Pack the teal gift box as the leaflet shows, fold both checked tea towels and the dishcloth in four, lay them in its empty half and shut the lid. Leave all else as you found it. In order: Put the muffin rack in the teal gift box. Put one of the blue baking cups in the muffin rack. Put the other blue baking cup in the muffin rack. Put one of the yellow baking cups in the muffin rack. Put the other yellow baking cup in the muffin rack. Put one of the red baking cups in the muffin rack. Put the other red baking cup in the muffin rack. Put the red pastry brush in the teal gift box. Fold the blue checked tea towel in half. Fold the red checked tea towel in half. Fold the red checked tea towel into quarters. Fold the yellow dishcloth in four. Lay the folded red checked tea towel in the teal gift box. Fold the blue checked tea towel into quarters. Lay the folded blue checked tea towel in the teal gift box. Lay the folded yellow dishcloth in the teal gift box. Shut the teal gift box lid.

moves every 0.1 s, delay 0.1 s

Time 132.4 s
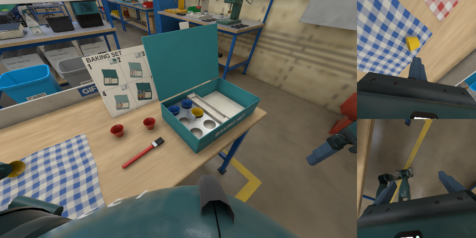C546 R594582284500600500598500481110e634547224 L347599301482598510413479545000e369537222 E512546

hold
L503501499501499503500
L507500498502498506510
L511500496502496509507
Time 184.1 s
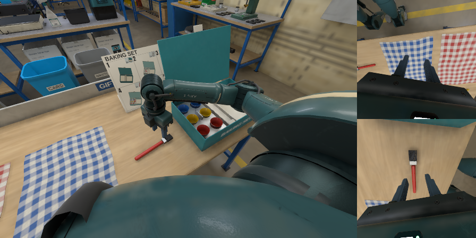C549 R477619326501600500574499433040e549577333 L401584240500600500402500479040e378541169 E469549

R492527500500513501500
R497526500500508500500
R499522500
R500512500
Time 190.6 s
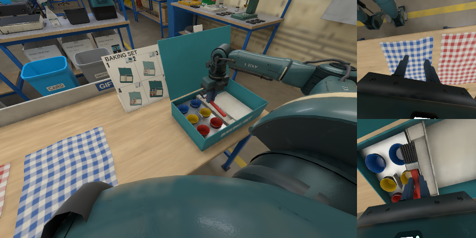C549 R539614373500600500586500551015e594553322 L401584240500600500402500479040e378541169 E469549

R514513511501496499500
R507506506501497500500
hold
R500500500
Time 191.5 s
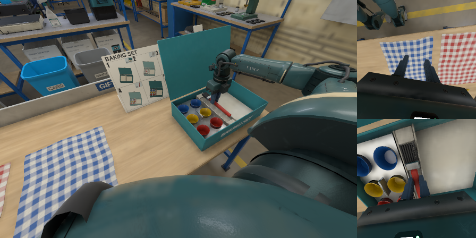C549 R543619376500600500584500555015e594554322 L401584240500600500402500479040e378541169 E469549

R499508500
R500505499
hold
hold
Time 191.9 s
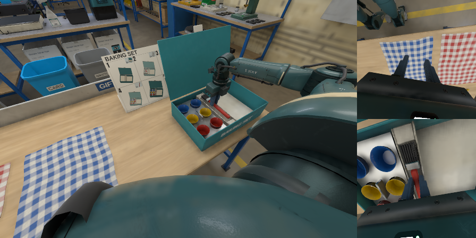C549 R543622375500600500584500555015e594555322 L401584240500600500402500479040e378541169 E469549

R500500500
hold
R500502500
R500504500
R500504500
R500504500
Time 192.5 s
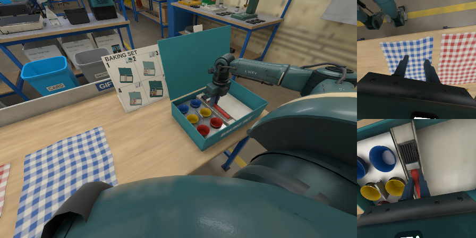C549 R543623375500600500584500555015e594555322 L401584240500600500402500479040e378541169 E469549

R500504500
R500504500
R500504501
R500504501
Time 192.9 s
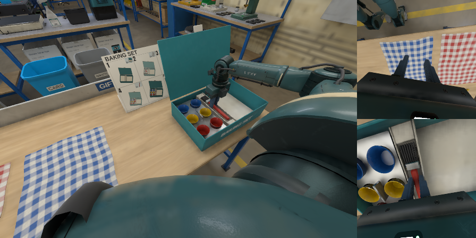C549 R543625375500600500584500555015e594556322 L401584240500600500402500479040e378541169 E469549

R500500500
R500499500
hold
hold
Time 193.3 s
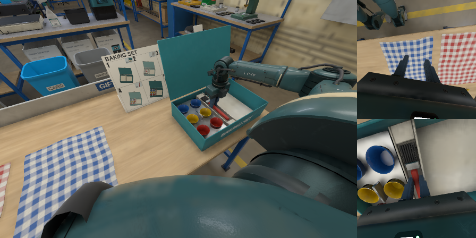C549 R543625375500600500584500555015e594556322 L401584240500600500402500479040e378541169 E469549

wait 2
R500500500500500500510
R500500500500500500505
R501500501
R501500501
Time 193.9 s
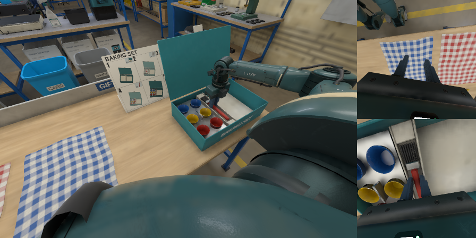C549 R542625375500600500584500555018e594556322 L401584240500600500402500479040e378541169 E469549

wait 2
R501486501
R501472501
R500460501
R499459499500502501507
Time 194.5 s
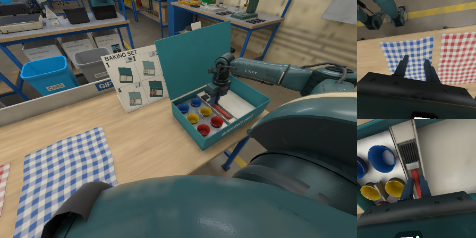C549 R543620375501600500584500555017e594554321 L401584239500600500402500479040e378541168 E469549

R498473497500509500500
R497484496500515500506
R494489493499517500500
R492490490499517500504
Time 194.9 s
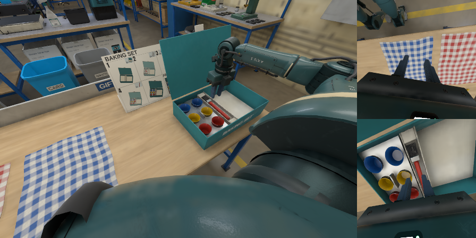C549 R542607375500600501590500544027e595551321 L401584240500600500402500479040e378541169 E469549

R489492489500517500500
R488493488500518500504
R487493486500518501500
R486494485499517501504
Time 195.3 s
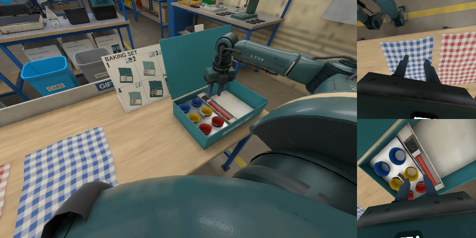C549 R538603370500600500598500519035e595551322 L401584240500600500402500479040e378541169 E469549

R487496486499517500500
R486497487500518500504
R487497488500518500500
R488497490499517500500
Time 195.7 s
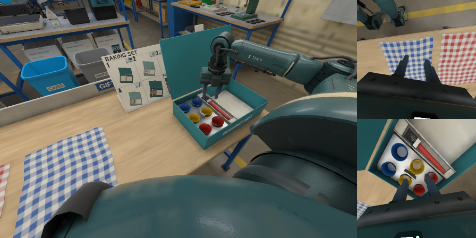C549 R531601363500600501599500488043e594552323 L401584240500600500402500479040e378541169 E469549

R489498492499517500500
R489499493500518501500
R490498493500518501500
R490498493500517500500
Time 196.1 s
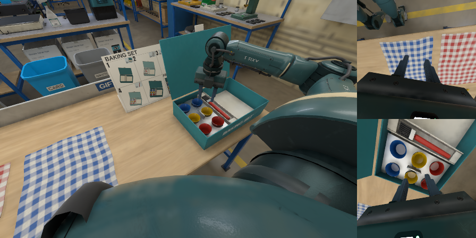C549 R527600360500600500594500466043e593552324 L401584240500600500402500479040e378541169 E469549

R490499493500517500500
R490499494500517500500
R491499494499518500500
R490499493499518500500
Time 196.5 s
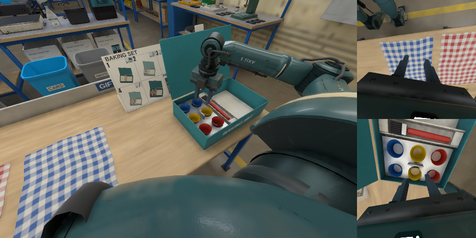C549 R522599357500600500580500440043e590554326 L401584240500600500402500479040e378541169 E469549

R490499493500517500500
R491499494500517500500
R491499494500517501500
R491499494500518501500
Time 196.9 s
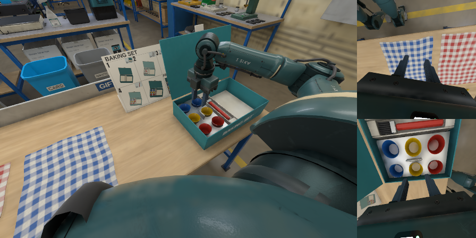C549 R518599354500600500563500423043e588555327 L401584240500600500402500479040e378541169 E469549

R491499494500518500500e494499504
R490499495499517500500
R490499495499517500500
R491500495500518500500
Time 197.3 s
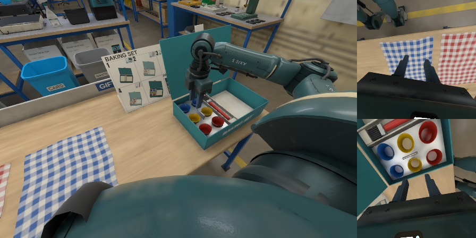C549 R514599351500600500541500409043e585555328 L401585240500600500402500479040e378541169 E469549

R491499495500518500500
R492499495500517500500
R492499496500517500500
R491500496500517500500
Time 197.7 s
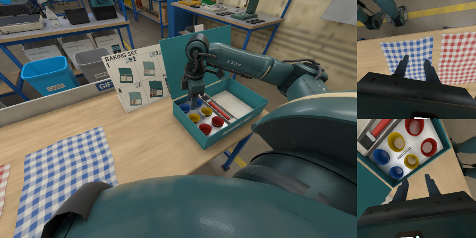C549 R511598349500600500515500401043e582557330 L401585240500600500402500479040e378541169 E469549

R491500496500518501500
R491499496500518501500
R491499496500517500500
R491499497499517500500
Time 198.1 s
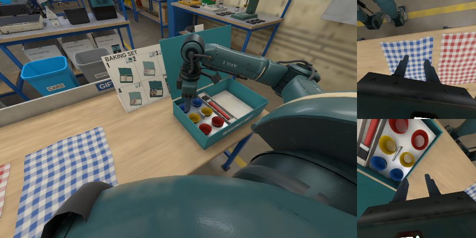C549 R507598347499600500488500401043e579558331 L401585240500600500402500479040e378541169 E469549

R492500497499517500500
R492500497500518500500
R492500497500518500500
R492500498500517500500
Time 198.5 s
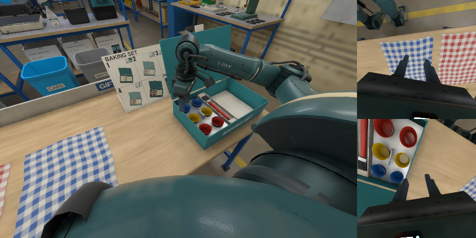C549 R503598346500600500462500407043e575559333 L401585240500600500402500479040e378541169 E469549

R492500499500517500500
R492500499500517500500
R492500499500518500500
R493500499500517500500e495496503
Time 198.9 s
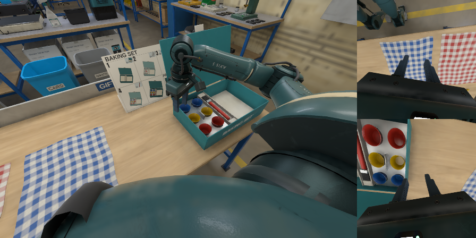C549 R499598345500600500439500420043e572561334 L401585240500600500402500479040e378541169 E469549

R494500499500513500500e498493503
R496499500500509500500e499495502
R498500500e499498501
R499500500500501500500e502499500
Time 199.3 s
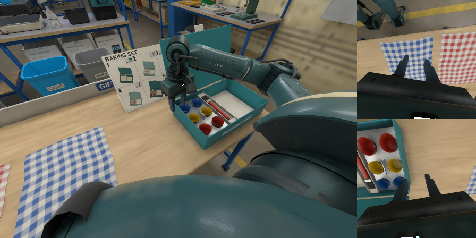C549 R497598345500600500424500435043e570559335 L401585240500600500402500479040e378541169 E469549

R500500500
hold
E502500
E518502
E547504
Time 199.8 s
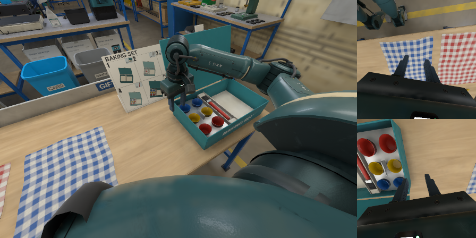C549 R497598345500600500423500436043e570558335 L401585240500600500402500479040e377541170 E469549

E579507
E599509
E599509
E578507
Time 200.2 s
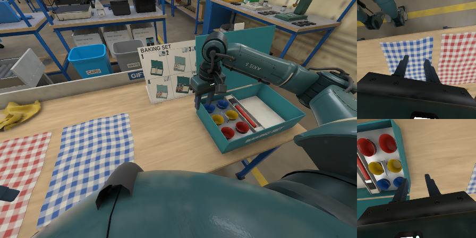C550 R528597341500600500409500458043e596558312 L408584266500600500400500506040e366540204 E484550

hold
hold
hold
hold
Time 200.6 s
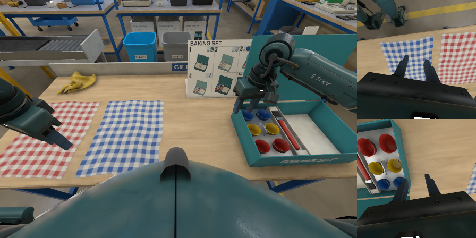C551 R557597330500600500401500484043e614557284 L421584289500600500405500532040e364540240 E500551

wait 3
B500501500
B500504500
B500509500
B499514501
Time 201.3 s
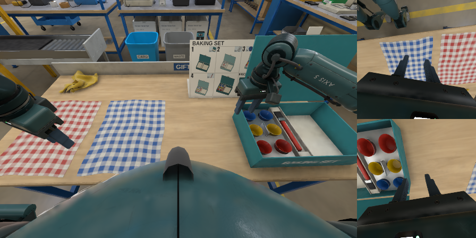C551 R557597330500600500401500484043e614557283 L421583289500600500406500533040e364540241 E500552

B499519501
B499524501
B499528501
B499531501
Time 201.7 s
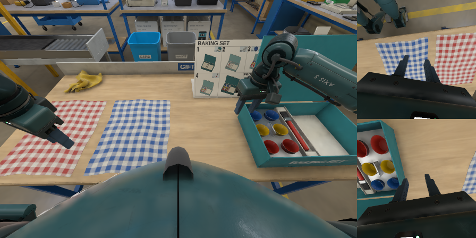C551 R557597330500600500401500484043e614557283 L421583289500600500406500533040e364540241 E500552

B499533501
B499534501
B498536502
B498536502
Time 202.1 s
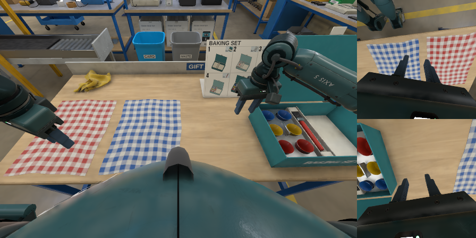C551 R558597330500600500401500484043e615557283 L421584289500600500406500533040e365540241 E500552

B499536501
B499535501
B499533501
B499530501
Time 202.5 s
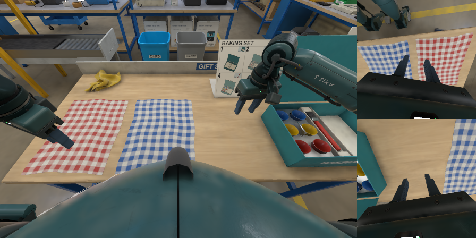C551 R558597330500600500401500484043e615557283 L421584289500600500406500533040e365540241 E500552

B499526501
B499522501
B499518501
B499514501
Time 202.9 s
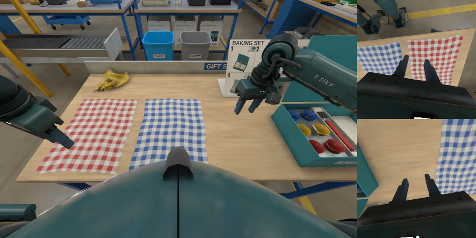C551 R558597330500600500401500484043e615557283 L421584289500600500406500533040e365540241 E500552

B500509501
hold
hold
hold
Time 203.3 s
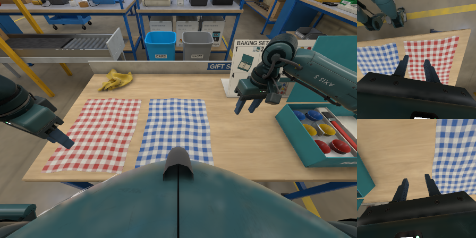C551 R558597330500600500401500484043e615557283 L422584289500600500406500533040e365540241 E500552

hold
hold
R495500507501500500500 L507500512501499500500
R490500515502501500500 L515500525502498500500
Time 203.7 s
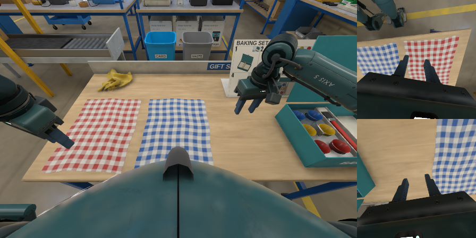C551 R557597330500600501401500484043e614558284 L422584290500600500405500533040e365540244 E500552

R486502523503502500500 L521502537502497499500
R483503527503502500500 L525503543503497499500
R482503528504501500500 L527504545504497499500
R482503528504501501500 L527506546504496499500
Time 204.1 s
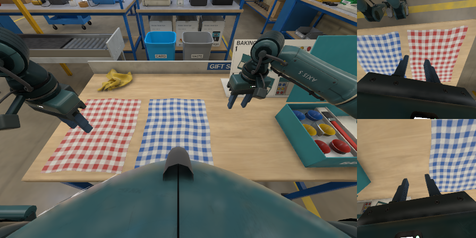C551 R551598340500600505401501487043e606559292 L431584306501600504404500529040e371541264 E500552

R483505527504502501500 L525507544504496499500e521501539
R484506526504502500500 L523508543504496500500
R485507525504502500500 L522509541504497500500
R485508525505502501500 L521511540504497499500
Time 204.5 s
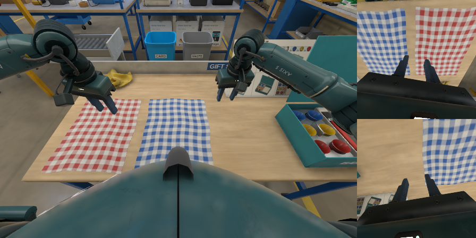C551 R543600352500599510401501489043e597560298 L442588326501600509403499523040e380542281 E500552

R486509524505501501500 L520511539504496499500
R487509523504501500500 L519512538504496499500
R488510523504502500500 L518514537505496499500
R488510522504502500500 L516515536505496499500
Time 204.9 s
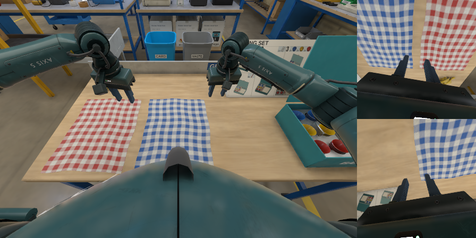C551 R537604362500599516400501492043e590561302 L450593343501599514402499518040e390545291 E500552

R490511521504502500500 L515516534504497499500
R491512520504502501500 L513517533504497499503
R492513520504502501500 L512517532504496499500
R492513519505501500500 L511518531504496499500
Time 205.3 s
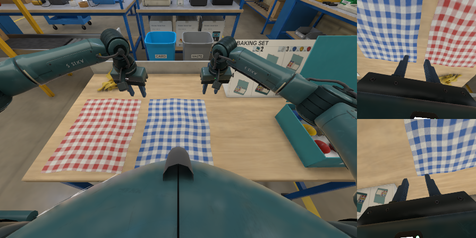C551 R533609370500598521400501494043e584562304 L456599356502598519401499513041e398548297 E500552

R493513518505501500500 L509519530504497500500
R494513518504502501500 L508519529505497500500
R495514517504502501500 L507520528505496499500
R496514516504502500500 L505521527504496499500
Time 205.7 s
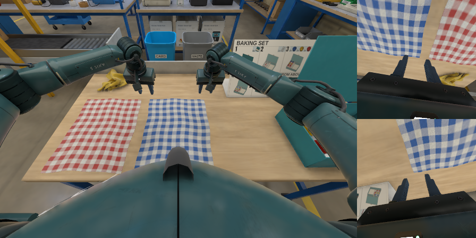C551 R530614378500596527400500497043e578564306 L460607369501597524400499508043e407552302 E500552

R498514515504502500500 L503521526504496499500
R499515515504501500500 L502522524504496499500
R499518514 L500522523504497500500
R499520513 L499524522503498500500
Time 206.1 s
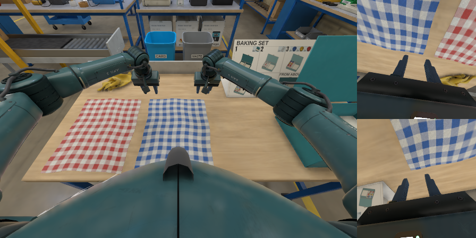C551 R529621385500595532400500499043e573566307 L462617380501596529400500502043e416556305 E500552

R499523511 L499529521502498500500
R500524510 L499533518
R500520508 L498529513501500500500
R500513505 L498521508
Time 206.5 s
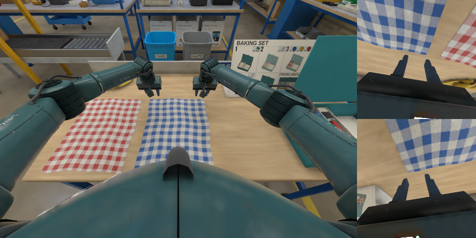C551 R528631390500595532400500499043e565568307 L462629389500595532400500500043e427562306 E500552

R500506502 L499510504
R500502500 L500503501
R500500500500501500500
hold
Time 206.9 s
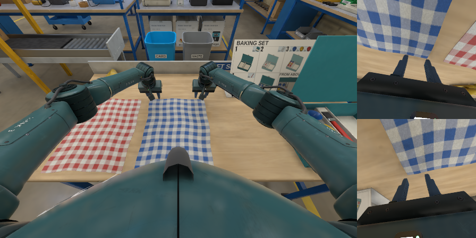C551 R528634391500595533400500499043e561568307 L462635391500595532400500500043e432564306 E500552

hold
R500504500 L499504500
R499508500 L498509500
R498511499 L498511500
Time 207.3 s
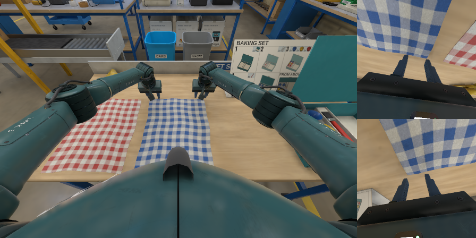C551 R528636391500595533400500500043e560569307 L462636391500595532400500500043e432565306 E500552

R498509499 L498509501
R499506500 L499505500
R500502500
hold
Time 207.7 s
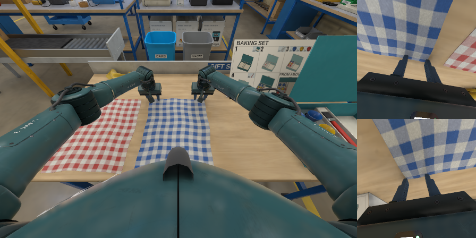C551 R528639391500595533400500500043e559570307 L461639391500595532400500500043e434566306 E500552

hold
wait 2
R500501500 L500501500
R500502500 L500502500
R499503500 L501503500
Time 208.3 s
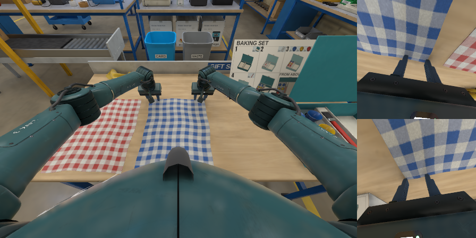C551 R528639391500595533400500500043e559570307 L461639391500595532400500500043e434566306 E500552

R500503500 L500504500
R500503500 L500504500
R500504500
R499504501
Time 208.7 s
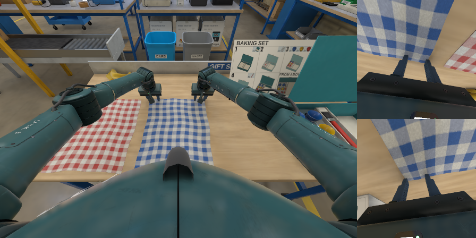C551 R528640391500595533400500500043e558570307 L461640391500595533400500500043e434567306 E500552

R499504501
R499504500500500500496 L500504500500500500495
R499504500 L501504500
R498504500500500501495 L502504500500500499492
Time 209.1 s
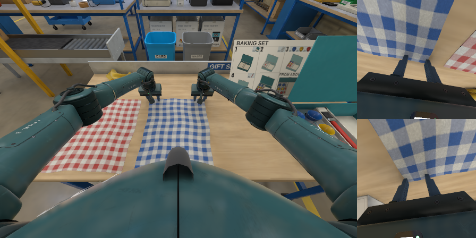C551 R527641391500594533400500500039e557570307 L461640391499594533400499500041e435567306 E500552

R497504500 L503504500
R498504500499500500495 L503505499499499499497
R497504500 L504505499
R497504500499500500496 L504504500500500500494
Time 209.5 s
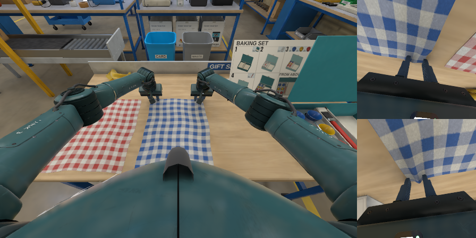C551 R526641392500594533400500500030e556570307 L462640391500594533400500500031e435567306 E500552

R496504499 L504504500
R497504499500500501495 L503504499499500499496
R497504500 L503504499499500499500
R498505500499500500495 L503504500499500500495
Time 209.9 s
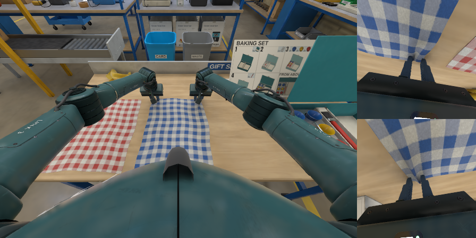C551 R525641391500594533400500500021e555570307 L463640391500594533400500499021e436567306 E500552

R497504500 L503504500
R498504499500500500496 L502505500500500500495
R497504499 L503504499
R498504500499500500496 L503504499500500500497
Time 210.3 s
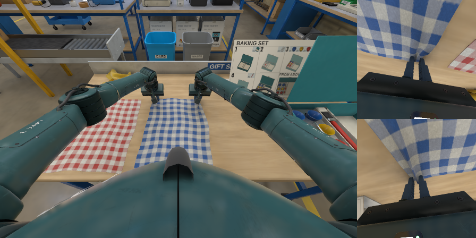C551 R524641392500594533400500500013e554570307 L464640391500594533400500500012e438567307 E500552

R497505500
R497504499500500500497 L502505500499500499497
R497504499 L503505500
hold
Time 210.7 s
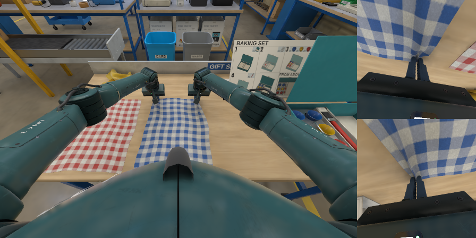C551 R523641391500594533400500499002e553570307 L466640391500594533400500500004e438567307 E500552

hold
R500505500 L501504499
hold
hold
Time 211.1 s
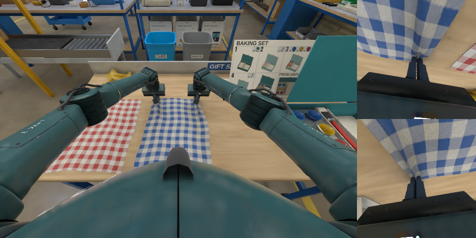C551 R523641392500594533400500499002e553570307 L466640391500594533400500500004e438567307 E500552

R500504500 L500505500
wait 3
L500504500
hold
hold
R500505500
hold
R500504500
L500505500
hold
hold
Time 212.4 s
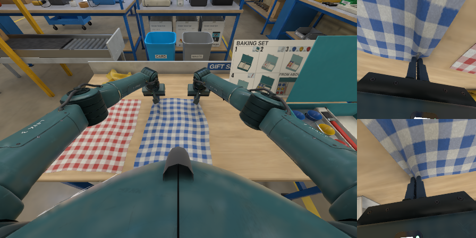C551 R523641392500594533400500500002e552570307 L466640391500594533400500500004e439567307 E500552

hold
R500505500 L500504500
hold
hold
R500504500
L500505500
hold
hold
hold
R500505500 L500504500
hold
hold
hold
R500504500 L500505500
hold
hold
hold
L500504500
R500505500
hold
hold
R500504500 L500505500
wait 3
R500505500 L500504500
hold
hold
R500504499
L500505500
hold
